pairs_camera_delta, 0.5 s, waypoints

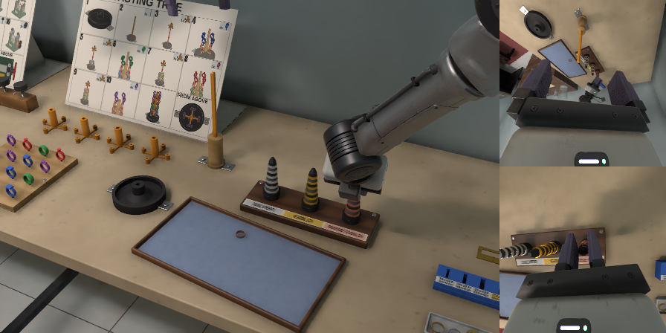R 189 28 960, 22 30 93, 93 21 -29, 18. L -99 -311 1055, 10 93 35, 92 -22 32, 94. Base. Camera 670, 0 -82 -57

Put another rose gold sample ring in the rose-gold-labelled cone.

R: position x=+0 y=+0 z=+0 grip=+10 | L: position x=+0 y=+0 z=+0 | base forward=+0 left=+0 turn_left=+0.0
